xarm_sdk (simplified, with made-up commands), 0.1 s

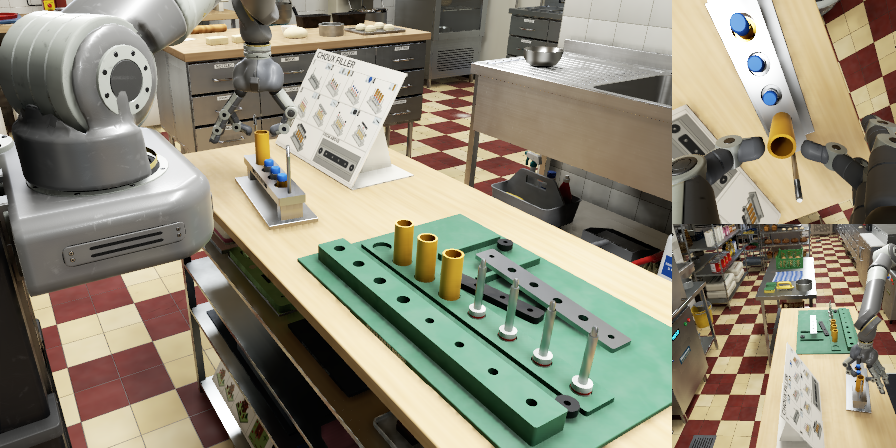R 488 557 981, -1 3 -100, -85 52 2, 40, tips 0 -34 158, 30 102 173, 0 29 160, -30 101 174. Base. Camera -19 -650 1375, 46 78 -44, 86 -51 0
arm.set_servo_cartesian([488.4, 556.5, 980.7, 178.8, 1.2, -121.5])
arm.set_gripper_position(222)
arm.move_thumb(0.0, -33.6, 158.2)
arm.move_index(30.3, 101.6, 173.5)
arm.move_middle(0.0, 29.4, 159.8)
arm.move_ring(-30.3, 101.5, 173.5)
base.move(0.0, 0.0, 0.0)

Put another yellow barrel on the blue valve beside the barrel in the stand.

arm.set_servo_cartesian([488.3, 554.6, 1001.3, 178.8, 1.2, -121.5])
arm.set_gripper_position(270)
arm.move_thumb(0.0, -36.5, 157.6)
arm.move_index(30.3, 117.6, 163.2)
arm.move_middle(0.0, 34.0, 160.0)
arm.move_ring(-30.3, 117.4, 163.2)
